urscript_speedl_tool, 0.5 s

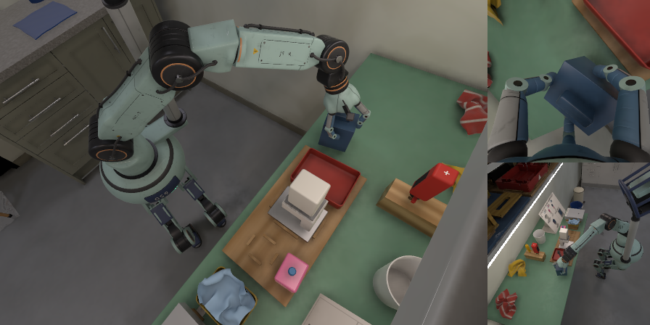R 249 618 452, 39 90 -18, -82 43 38, 64, tips 0 -27 145, 42 25 146, -39 23 146. Base. Camera 722, -11 87 48, 99 12 0

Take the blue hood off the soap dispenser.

speedl(in_tool([0.000, 0.014, 0.027, 0.00, 0.00, 0.00]), a=5)
rq_move(166)
set_thumb([0.000, -0.002, 0.001])
set_index([0.002, 0.001, 0.002])
set_middle([0.000, 0.000, 0.000])
set_base([0.000, 0.000, 0.000])
